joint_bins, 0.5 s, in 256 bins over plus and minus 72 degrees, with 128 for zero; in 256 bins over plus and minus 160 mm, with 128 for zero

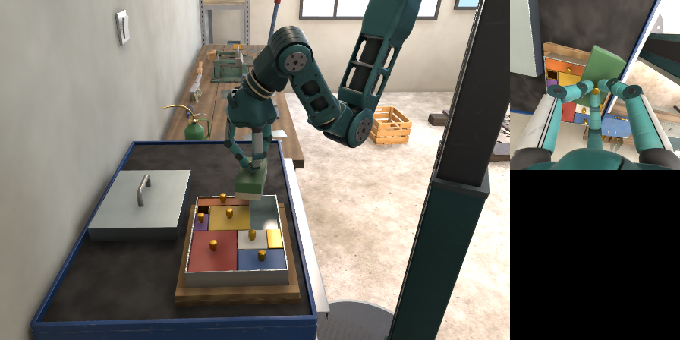R joints -66 16 126 -34 -112 -149, 280 303 1104, 0 -1 -100, -98 -22 0, 9, tips 0 -12 152, 11 7 152, -11 6 152. Torso joints 832. Base. Camera -39 927 1485, 39 -78 -49, -89 -45 0

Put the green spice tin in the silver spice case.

114 124 123 131 137 132 0 128 128 128 127 128 127 128 129 128 128 128 128 128
